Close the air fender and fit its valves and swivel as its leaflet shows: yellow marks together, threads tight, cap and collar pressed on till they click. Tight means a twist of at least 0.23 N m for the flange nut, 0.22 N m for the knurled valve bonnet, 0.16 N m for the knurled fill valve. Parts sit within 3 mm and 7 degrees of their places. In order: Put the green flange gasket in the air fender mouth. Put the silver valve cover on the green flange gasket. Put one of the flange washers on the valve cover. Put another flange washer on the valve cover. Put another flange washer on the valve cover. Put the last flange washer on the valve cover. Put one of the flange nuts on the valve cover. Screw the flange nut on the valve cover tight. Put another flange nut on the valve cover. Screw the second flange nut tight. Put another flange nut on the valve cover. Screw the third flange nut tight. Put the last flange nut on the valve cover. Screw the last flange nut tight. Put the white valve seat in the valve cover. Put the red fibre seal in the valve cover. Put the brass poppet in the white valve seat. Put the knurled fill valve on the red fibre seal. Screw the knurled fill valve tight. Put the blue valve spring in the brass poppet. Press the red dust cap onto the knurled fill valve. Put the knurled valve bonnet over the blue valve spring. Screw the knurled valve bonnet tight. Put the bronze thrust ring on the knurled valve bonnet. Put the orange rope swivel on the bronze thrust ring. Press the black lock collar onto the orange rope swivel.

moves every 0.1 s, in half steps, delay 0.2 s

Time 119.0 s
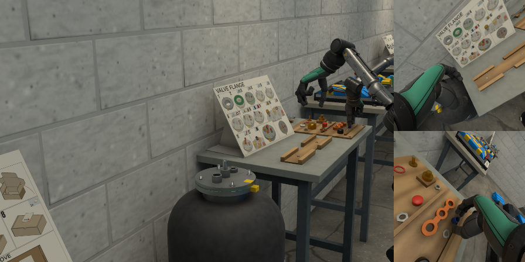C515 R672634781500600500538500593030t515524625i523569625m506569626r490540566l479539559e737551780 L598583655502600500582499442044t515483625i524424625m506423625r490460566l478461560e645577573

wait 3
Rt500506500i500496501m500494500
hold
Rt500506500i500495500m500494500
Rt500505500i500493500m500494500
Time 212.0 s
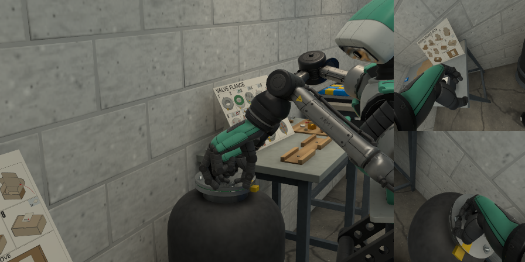C515 R523633592498600494407500537004t518533606i518560608m507544569r490540561l479539555e597551650 L516583467501600501599499484044t515483625i524424625m506423625r490460566l478461560e594578413

R502502500500612498500m500500497r500501498l500501498
R500502500500612498500
R500502500502610498500m500500497r500501498l500501498e445512428
R500502498502610498500e450486423
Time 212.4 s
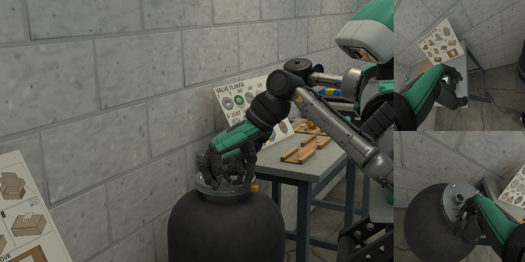C515 R523633592494600497461500592004t518532607i518560608m507544566r490540558l479540553e582556639 L516583466501600501599499484044t515483625i524424625m506423625r490460566l478461560e594578413

R500502500502610498500e458476424
R498502500500612500500m500501499r499502499l500501499
R498502500500612500500
R498502500500610500500
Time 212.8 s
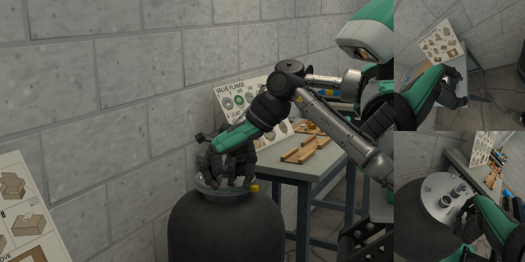C515 R524633592495600503537499593004t517532607i518560609m507544563r490541557l478541551e572555624 L516583466501600501599499484044t515483625i524424625m506423625r490460566l478461560e594578413

R498502500500610500500
R498502502500610500500e497526493
R498502502500604500500
R498502502500568500500
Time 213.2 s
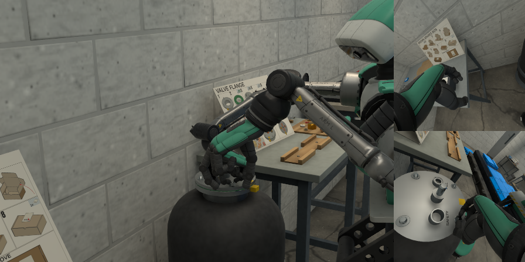C515 R524633592498600506592500540005t517532606i518560609m507545563r490543556l478542551e569562618 L516583467501600501599499484044t515483625i524424625m506423625r490460566l478461560e594577413

hold
hold
hold
R499502504500494500500t501503499i501496498
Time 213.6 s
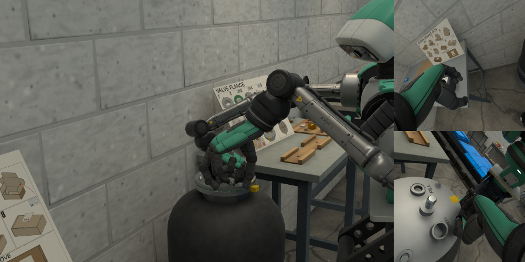C515 R524633592501600506600499501005t517532606i518560609m507545563r490543556l478542551e569565619 L516583467501600501599499484044t515483625i524424625m506423625r490460566l478461560e594577413

R499500504500486500500t499500500i500499500
R499500504500468502500t500499500i500501500
R500498502500448502500t500498500i500502500
R500496502500426500500t501497501i500503500
R502496500500408500500t500496500i499503500
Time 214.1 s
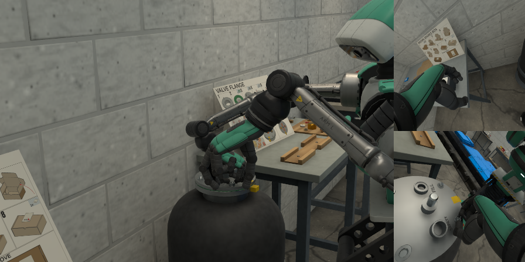C515 R523633592500600506599500512005t517532607i518560609m507545563r490543556l478542551e569564618 L516583467501600501599499484044t515483625i524424625m506423625r490460566l478461560e594577413

R502496500500400500500i499505500m500499505r500498503l500499501
R502496500500398500500i499504499m500499506r500498506l501498505
R500496502500398500500m500500507r500498506l500499504
R502500502500398500500m500500506r500500503l500499503
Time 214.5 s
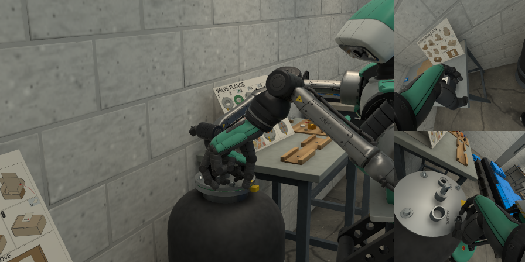C515 R523633592496600505574500567011t517528607i517564609m507544564r490542556l478541551e569559619 L515583467501600501599499484044t515483625i524424625m506423625r490460566l478461560e594577413

R502504502500400500500m500500505r500500502l501498503
R500506502500400500500r500500502e530464543
R500508502500398500500m500500502l501499503
R502508500500406500500r500500502
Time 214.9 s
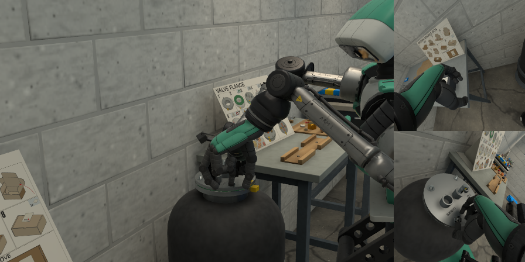C515 R523633593494600501510500599013t517528606i517567608m507544572r490541562l478539556e573552626 L516583467501600501599499484044t515483625i524424625m506423625r490460566l478461560e594577413

R502504500498440500500r500500502
R502500500498476500500r500500502l500501501
hold
Rl500501501
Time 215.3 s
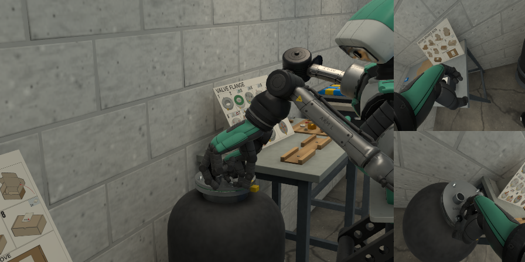C515 R524634592495600497450500587013t517527606i517567608m507544574r490540565l479538558e580547634 L516583467501600501599499484044t515483625i524424625m506423625r490460566l478461560e594577413

Rt500503500i500497500
R500500500t501505500i501495500
hold
Ri501495500
